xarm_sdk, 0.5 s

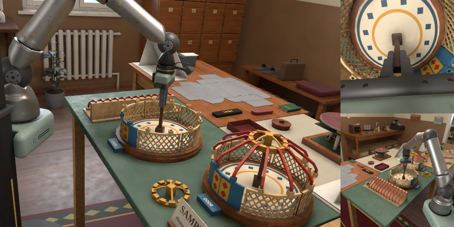R 178 -504 140, 0 0 -100, -100 9 0, 11. Base. Camera -963 -712 596, 91 14 -39, 19 -98 10
arm.set_servo_cartesian([178.4, -503.8, 139.5, -179.9, 0.1, -95.2])
arm.set_gripper_position(85)
base.move(0.0, 0.0, 0.0)

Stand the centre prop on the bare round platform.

arm.set_servo_cartesian([178.5, -503.8, 139.0, -179.9, 0.1, -95.2])
arm.set_gripper_position(278)
